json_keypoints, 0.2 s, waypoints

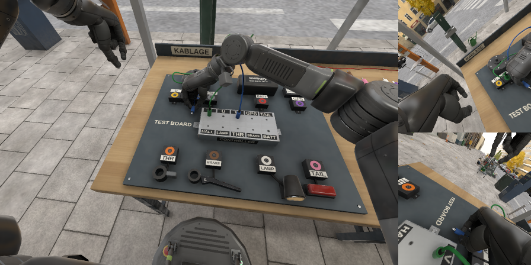R 526 85 33, -8 7 -99, 7 100 6, 0, tips 15 37 124, 16 59 125, 6 44 65, -9 41 57, -21 40 52. L 506 268 206, 0 0 -100, -100 -1 0, 10, tips 15 -29 124, 15 -64 125, 6 -43 74, -10 -40 66, -22 -39 60. Base. Camera 149 12 419, 57 9 -82, 12 -99 -2
{"right": {"points": [536.0, 77.2, 152.0, 525.5, 75.4, 32.1, 526.9, 95.4, 33.3], "thumb": [15.2, 36.7, 124.2], "index": [16.1, 58.7, 125.1], "middle": [6.2, 43.9, 64.8], "ring": [-9.5, 40.8, 57.3], "little": [-21.2, 40.2, 52.0]}, "left": {"points": [505.7, 267.3, 325.8, 490.9, 267.8, 205.8, 520.8, 267.9, 205.8], "thumb": [14.8, -29.0, 124.4], "index": [15.4, -64.3, 125.4], "middle": [6.2, -43.5, 74.1], "ring": [-10.0, -40.2, 65.9], "little": [-21.5, -39.0, 59.5]}, "base": [0.0, 0.0, 0.000]}

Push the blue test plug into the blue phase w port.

{"right": {"points": [528.8, 82.5, 159.7, 518.1, 81.7, 39.8, 521.5, 101.4, 41.0], "thumb": [16.1, 47.5, 120.8], "index": [17.6, 48.5, 121.7], "middle": [6.1, 44.9, 62.8], "ring": [-10.5, 41.8, 56.3], "little": [-21.1, 41.0, 51.8]}, "left": {"points": [505.5, 267.5, 325.9, 490.8, 268.0, 205.9, 520.6, 268.2, 205.9], "thumb": [14.7, -29.1, 124.4], "index": [15.2, -64.9, 125.5], "middle": [6.2, -43.4, 74.1], "ring": [-10.0, -40.2, 66.0], "little": [-21.3, -39.1, 59.6]}, "base": [-0.1, 0.0, 0.000]}
